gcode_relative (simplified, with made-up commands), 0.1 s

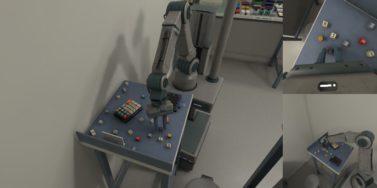R 563 59 873, 22 21 -95, 68 -74 0, 27. Base. Camera 1063 278 1563, -63 -40 -66, -50 87 -4

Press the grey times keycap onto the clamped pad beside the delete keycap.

G91 G1 X0.0 Y0.0 Z0.0 A0.0 B0.0 C0.5 S0.4
